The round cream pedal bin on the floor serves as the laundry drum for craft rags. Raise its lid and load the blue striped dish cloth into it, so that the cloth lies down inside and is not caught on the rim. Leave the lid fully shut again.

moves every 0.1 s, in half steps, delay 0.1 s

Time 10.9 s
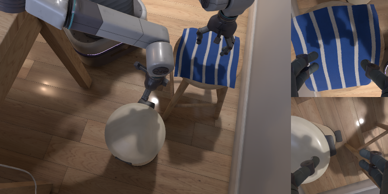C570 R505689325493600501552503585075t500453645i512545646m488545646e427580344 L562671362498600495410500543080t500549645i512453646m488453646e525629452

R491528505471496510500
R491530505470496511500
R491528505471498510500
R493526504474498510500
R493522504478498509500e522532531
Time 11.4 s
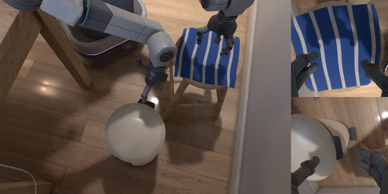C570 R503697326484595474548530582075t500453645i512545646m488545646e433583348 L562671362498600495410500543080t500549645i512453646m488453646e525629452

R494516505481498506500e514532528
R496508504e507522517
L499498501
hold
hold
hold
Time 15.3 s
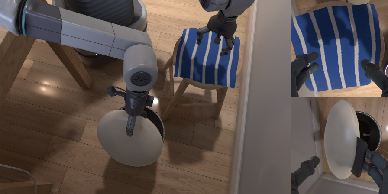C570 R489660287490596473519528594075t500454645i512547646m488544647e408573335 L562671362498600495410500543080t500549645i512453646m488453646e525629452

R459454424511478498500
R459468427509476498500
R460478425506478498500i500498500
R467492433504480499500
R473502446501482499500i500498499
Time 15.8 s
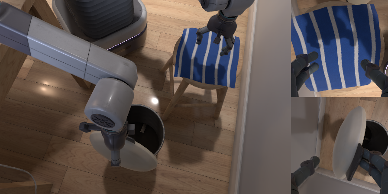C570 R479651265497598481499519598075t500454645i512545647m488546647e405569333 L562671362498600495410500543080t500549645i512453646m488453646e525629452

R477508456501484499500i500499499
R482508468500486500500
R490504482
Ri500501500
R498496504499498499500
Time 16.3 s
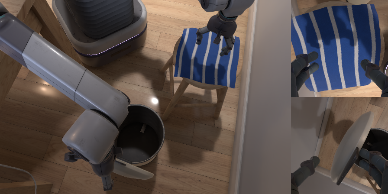C570 R474653254500599483486517598074t500454645i512544646m488546647e411571335 L562671362498600495410500543080t500549645i512453646m488453646e525629452

Ri500502500
Ri500501500
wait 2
R498494504
R500494506
hold
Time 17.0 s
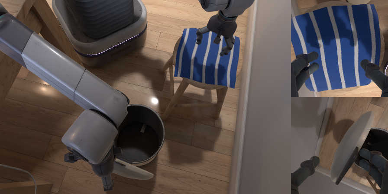C570 R474653254501598483486517597075t500453645i512545646m488546647e410571335 L562671362498600495410500543080t500549645i512453646m488453646e525629452

hold
hold
L503518500
L506538500499500499500
L507542502
L505534503499500499500
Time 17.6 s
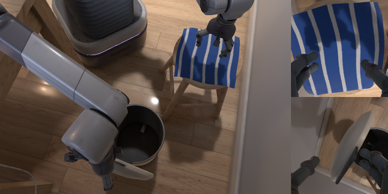C570 R474653254501598483486517597075t500453645i512545646m488546647e410571335 L562676362498600495410500543080t500549645i512453646m488453646e525629452

R498494504 L503516503
L501504501
hold
hold
hold
L499500501
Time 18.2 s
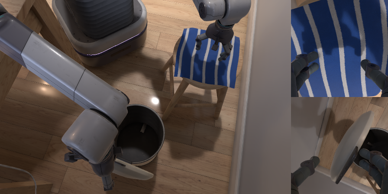C570 R474653254501598483486517597075t500453645i512545646m488546647e410571335 L563681362499600495410501543080t500549645i512453646m488453646e525629453

L499506501
L499508501
L500508503
L500508503
L499508501
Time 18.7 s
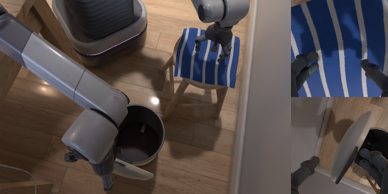C570 R474653254501598483486517597075t500453645i512545646m488546647e410571335 L563683362499600495410501543080t500549645i512453646m488453646e525629453

L500508500
L500508500
L500508503
L500508503
L499508501
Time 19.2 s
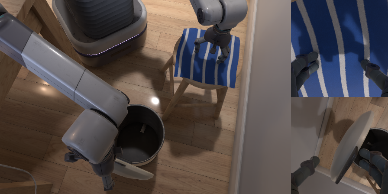C570 R474653254501598483486517597075t500453645i512545646m488546647e410571335 L563687362499600495410501543080t500549645i512453646m488453646e524629453

L499508501
L499510501
L499498501500500500500
Lm500499501
Lt500500501m500499501
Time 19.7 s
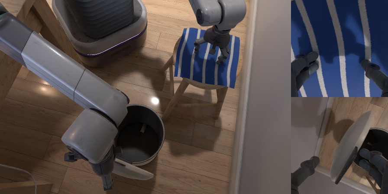C570 R474653254501598483486517597075t500453645i512545646m488546647e411571335 L563687362499600495410502543080t500549645i512453646m488453646e524629453

hold
L500498503
Lm500499500
hold
L500500503m500498500
L499502501
L499504501
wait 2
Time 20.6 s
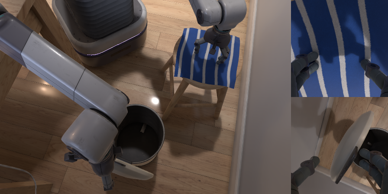C570 R474653254501598483486517597075t500453645i512545646m488546647e410571335 L563687362499600495410502543080t500549646i512453646m488452647e524629453

Lt500495500i500505500m500504500
hold
Li500505500m500505500
Li500505500m500505500
L498504504t500496500i500505500m500505500
Lt500496500i500505500m500505500
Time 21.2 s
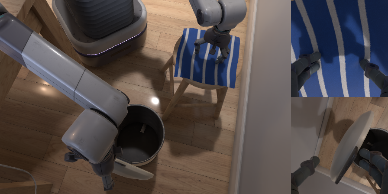C570 R474653254501598483486517597075t500453645i512545646m488546647e411571335 L563687362499600495410502543074t500547646i512459646m488455646e524629453

Lt500496500i500505500m500505500
L500504503t500495500i500505500m500505500
Li500505500m500505500
Lt500495500i500505500m500505500
Lt500495500i500505500m500505500
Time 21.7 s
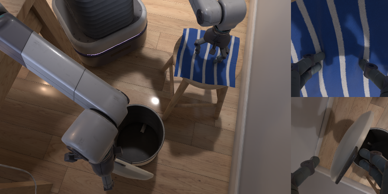C570 R474653254501598483486517597075t500453645i512545646m488546647e411571335 L563687362499600495410502543067t500545645i512465647m488458646e524629453

L500506503t500495500i500505500m500505500
Lt500495500i500505500m500505500
L498504504t500495500i500505500m500505501
Lt500495500i500505500m500505501
Lt500495500i500505500
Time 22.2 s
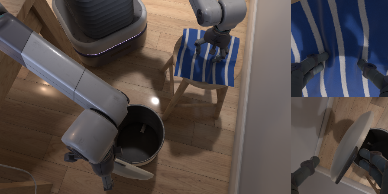C570 R474653254501598483486517597075t500453645i512545646m488546647e411571335 L563687362499600494410502543058t500542645i512472647m488463646e524629453

Lt500495500i500505500m500505500
L498506504t500495500i500505500
L498506504501500501500t500495500i500505500m500505500
Lt500495500i500505500m500505500
Lt500495500i500505500
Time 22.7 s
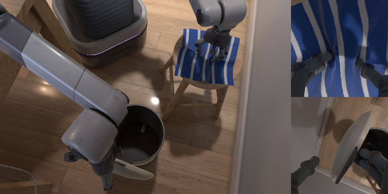C570 R474653254501598483486517597075t500453645i512545646m488546647e411571335 L563687362499600495410502543049t500538645i512479647m488466646e524629453

L498504504t500495500i500505500m500505500
Lt500495500i500505500
Lt500495500i500505500m500504500
L500506503t500495500i500505500m500504501
Lt500495500i500505500m500504501
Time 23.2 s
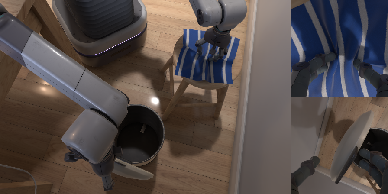C570 R474653254501598483486517597075t500453645i512545646m488546647e411571335 L563687362499600495410501543040t500535645i512485647m488470646e524629453

Lt500495500i500506500m500504501
L498504504t500495500i500506500m500505500
Lt500495500i500506500m500505500
L498506504t500495500i500506499m500505500
Lt500495500i500506499m500505500
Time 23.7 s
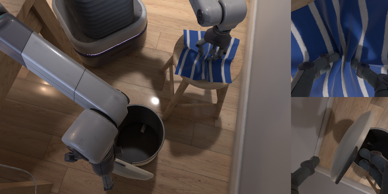C570 R474653254501598483486517597075t500453645i512545646m488546647e411571335 L563687362499600495410501543028t500529646i512492647m488476646e524629453

Lt500495500i500506500m500504500
Lt500495500i500505500m500504500
L500504503t500495500m500504501
Lt500494500m500504501
Lt500494500m500504501
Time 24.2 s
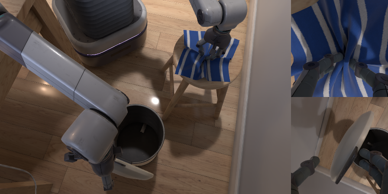C570 R474653254501598483486517597075t500453645i512545646m488546647e411571335 L563687362499600495410501543018t500525646i512499647m488482646e524629452

Lt500494500m500505500
Lt500494500m500505500
L498506504t500494500m500505500
Lt500494500m500505500
Lt500494500m500505500
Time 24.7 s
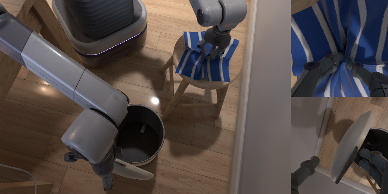C570 R474653254501598483486517597075t500453645i512545646m488546647e411571335 L563687362499600495410501543008t500519646i512499647m488488647e524629453

L500504503t500494500m500505500
Lt500493499m500505500
Lt500493499m500506500
Lt500492499m500506500
Lt500497499m500504499
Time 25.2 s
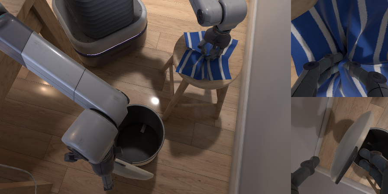C570 R474653254501598483486517597075t500453645i512545646m488546647e411571335 L563687362499600495410501543002t500515646i512498647m488494647e524629452

Lt500487494i500510495m500509496
Lt500477488i500518490m500516491
Lt500470482i500524486m500521487
Lt500471483
Lm500520489
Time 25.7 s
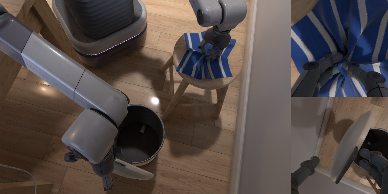C570 R474653254501598483486517597075t500453645i512545646m488546647e411571335 L563687362499600495410501543000t500512645i512498647m488498646e524629453

hold
L500504503
hold
R498496504
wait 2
L501492504497500500500
L501476504494500500500
L500454503494500500500
L498440504492500500500
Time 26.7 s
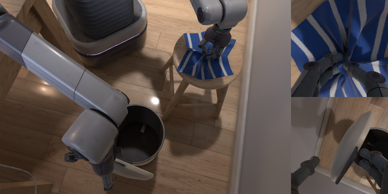C570 R474653254501599483486517597075t500453645i512545646m488546647e410571335 L563686362499600494410502543000t500511645i512498647m488499646e524630454

L498430504489500499500
L500418503487500501500
L500412503487500501500
L500414503487500501500
L500416503487500501500
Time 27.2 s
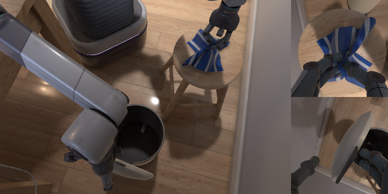C570 R474653254501598483486517597075t500453645i512545646m488546647e410571335 L563665362499598482410507542000t500511645i512498647m488499646e523631457

L499420501489500499500
L499434501492500500500
L501444501493500501500
L500468503496500501500
hold
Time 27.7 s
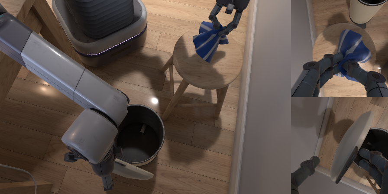C570 R474653254501598483486517597075t500453645i512545646m488546647e410571335 L563646362499596473410511542000t500511645i512498647m488499646e523630455

hold
hold
hold
hold
hold
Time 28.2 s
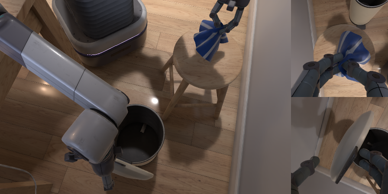C570 R474653254501598483486517597075t500453645i512545646m488546647e410571335 L563645362499596472410511542000t500511645i512498647m488499646e523630455

hold
hold
hold
hold
hold
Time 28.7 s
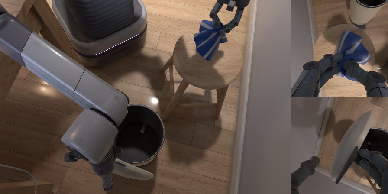C570 R474653254501598483486517597075t500453645i512545646m488546647e410571335 L563645362499596472410511542000t500511645i512498647m488499646e523630455

hold
hold
hold
hold
hold
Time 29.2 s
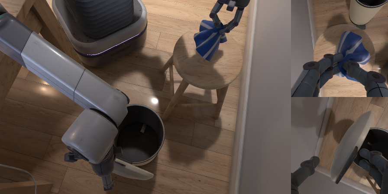C570 R474653254501598483486517597075t500453645i512545646m488546647e410571335 L563645362499596472410511542000t500511645i512498647m488499646e523630455

hold
hold
hold
hold
L482498486
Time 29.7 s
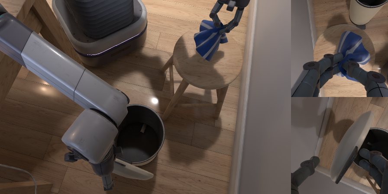C570 R474653254501598483486517597075t500453645i512545646m488546647e410571335 L563645362499596472410511542000t500511645i512498647m488499646e523630455

L462500469
L447500456
L437502447
L428504441497500500500e481490466
L424504436
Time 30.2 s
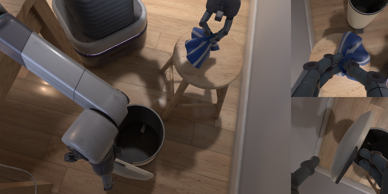C570 R474653254501598483486517597075t500453645i512545646m488546647e410571335 L552646353499596472410511542000t500511645i512498647m488499646e518629449

L423504435497500500500
L419506433497500500500
L420508434494500500500
L423510435494502500500
L423510432494502500500e481476461
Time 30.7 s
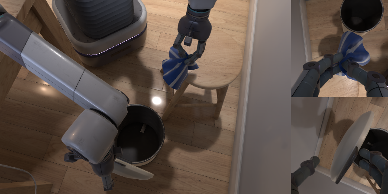C570 R474653254501598483486517597075t500453645i512545646m488546647e410571335 L531648334499595470410512541000t500511645i512498647m488499646e510626439

L420512432492502500500e499476463
L422516433490502501500e503476465
L425522433489502499500e508474464
L427524433486504499500e502474466
L432530435484506501500e503474468
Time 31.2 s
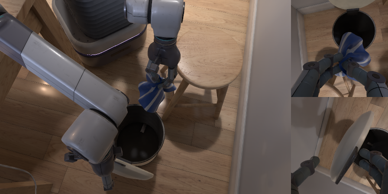C570 R474653254501598483486517597075t500453645i512545646m488546647e410571335 L509653315499593464411516542000t500511645i512498647m488499646e509619430

L431536438482506500500e496474469
L438544443480504502500e495472470
L447558456483500507500e489478478
L465572472485498510500e491486484
L481576490488496513500e499494493
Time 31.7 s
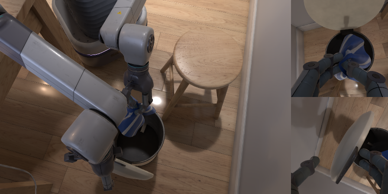C570 R474653254501598483486517597075t500453645i512545646m488546647e410570335 L492665298497587450412521542000t500511645i512498647m488499646e507613422

L497570503492494515500e497500500
L502566511495494515500e491502502
L501568513495494515500e486500499
L502562514494494514500e486496496
L503558516494494514500e486494496
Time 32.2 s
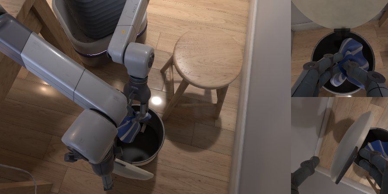C570 R474653254501598483486517597075t500453645i512545646m488546647e410571335 L489684297490583445408513537000t500511645i512498647m488499646e505614422

L503554516492494515500
L502550517492496515500
L501540516494496514500
L501532513495496510500
L501514510497498505500
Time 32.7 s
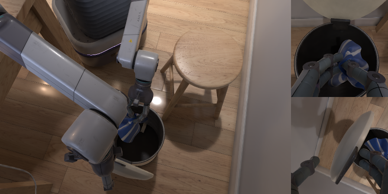C570 R474653254501598483486517597075t500453645i512545646m488546647e410571335 L489701300482577439405503532000t500511645i512498647m488499646e502613423

hold
hold
hold
hold
hold
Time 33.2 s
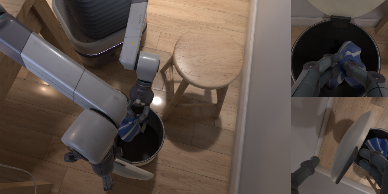C570 R474653254501598483486517597075t500453645i512545646m488546647e410571335 L489704300480575437405500530000t500511645i512498647m488499646e501612421

hold
hold
hold
Lt500473484i500523487m500519489
Lt500483490i500511492m500508494
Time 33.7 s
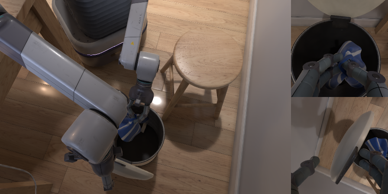C570 R474653254501598483486517597075t500453645i512545646m488546647e410571335 L489704300480575437405500530000t500511645i512498647m488499646e501612421

Lt500506499i500486500m500484501
Lt500525500i500469500m500468501
Lt500530502i500470501
Lt500524501i500474500m500473500
Lt500511500m500486500
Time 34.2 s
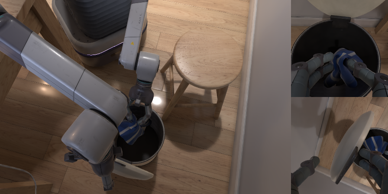C570 R474653254501598483486517597075t500453645i512545646m488546647e410571335 L489704300480575437405500530036t500529645i512476647m488475647e501612421

Lt500503500m500493500
hold
hold
hold
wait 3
Re518494502
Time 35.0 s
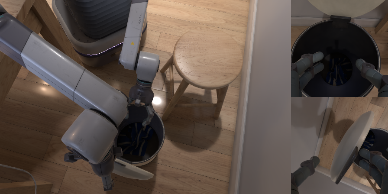C570 R474653254501598483486517597075t500453645i512545646m488546647e410571335 L489704300480575437405500530060t500539646i512462646m488462647e501612421

Re520482501
Re523478501
Re527480503
Re528480504
Re529482506
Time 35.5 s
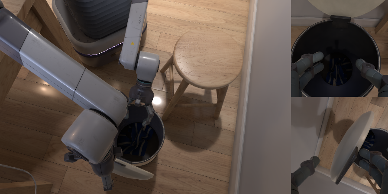C570 R474653254501598483486517597075t500453645i512545646m488546647e412565334 L490704300480575437405500530060t500539646i512462646m488462647e501612421

Re529486506
hold
hold
hold
L502472511501500499500t500501500i500498500m500498500
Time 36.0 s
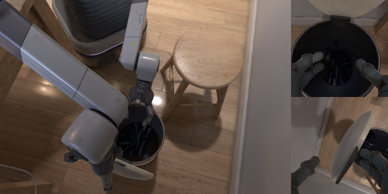C570 R474653254501598483486517597075t500453645i512545646m488546647e414560334 L489704300480575437405500530060t500539646i512462646m488462647e501612421

R501494507 L507448517502500496500t500507500i500492500m500492500
R507490523500506503500 L521428527502500496500t500512500i500487500m500487500
R515484541500514503500 L529416533503500495500t500517500i500483500m500483500e549536555
R520484552500518503500 L546420540505500493500t500518500i500482500m500482500
R521488556501520504500e511480503 L560430543506502495500t500519500i500482500m500482500
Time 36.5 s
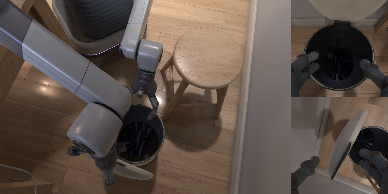C570 R476652258499599483490517598075t500453645i512545646m488546647e413557333 L494691306483577439405502530083t500550646i512451647m488451647e510623435

R525498561500520506500e518488505 L574446547506502495500t500516500i500482499m500482499
R529508563497520505500e512510505 L581456546504502496500t500513499i500489500m500488499
R531520568496520504500 L582462547506504495500t500507500i500492500m500492500
R534528571493520504500 L584464546507504496500t500504499m500497500
R534538577491522505500 L586464549507504496500t500501500
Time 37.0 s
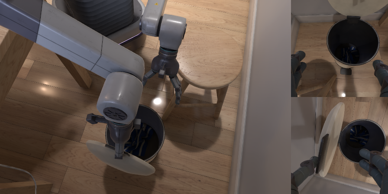C570 R483653274491598482508519598075t500453645i512545646m488546647e414554333 L513677318486581444406506532126t500574646i512428647m488427646e526627447

R531546577490522504500e532536512 L584466549506504495500e555490529
R527554578487520503500e530546513 L584466549506504495500e556486527
R521558575484518503500e534546518 L584464546507502496500e552484526
R517564570481516503500e533560522 L585464547507502496500e550482526
R515564562481514503500e533566525 L582466547506504495500e548482524
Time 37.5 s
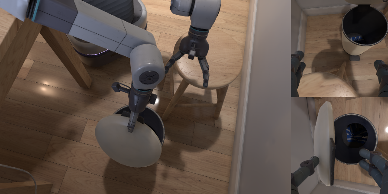C570 R491667295483595473526531592075t500453645i512545646m488546647e421561336 L537668331488585449407508535126t500575645i512426647m488426647e541624457

R512568556479514503500e536572532 L582466547506504495500
R511572552477512502500e537580539 L582466547507504496500
R510576545477510502500e534586547 L578466546507504496500
R506580540474508501500e536594559 L573468542506502495500
R505576533473506503500e536588567 L558474532504502496500
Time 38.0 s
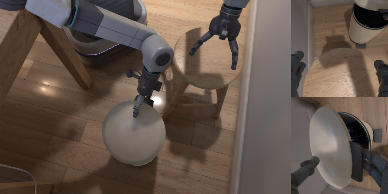C570 R494685308477588459535547581075t500453645i512545646m488546647e430580345 L558661343489588454408509539126t500575645i512426647m488426647e553619466

R503562524476504503500e531580571 L541480522503502497500
R502552520480502502500e526568568 L520488514
R502536517484502501500e519554561 L504494504
R501524513489500499500m500499500e515542550 L499496501
R498516507492500500500e510530539
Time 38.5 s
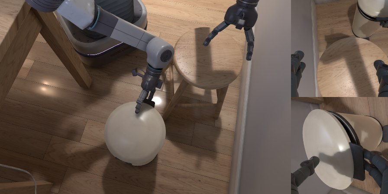C570 R496704315472576441537565566076t500453645i512545646m488546646e437600362 L570656350491590457409510541126t500575645i512426647m488426647e558616469

R498508504494500500500e509520532
R497506503497500500500
R499502501
R497502503497500500500
R497500503e500516518
